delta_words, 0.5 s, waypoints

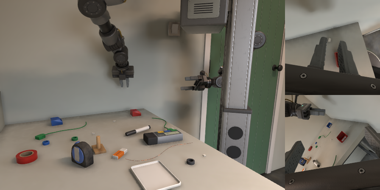R 255 179 1229, -100 3 -8, -5 60 80, 110. L -99 171 1142, 3 81 59, 100 0 -5, 21. Base. Camera 342, 0 20 98, 100 0 0

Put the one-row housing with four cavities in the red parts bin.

R down 58 near 1 tipaway 0 L right 4 down 68 away 4 tipnear 2 ccw 1 B500500500
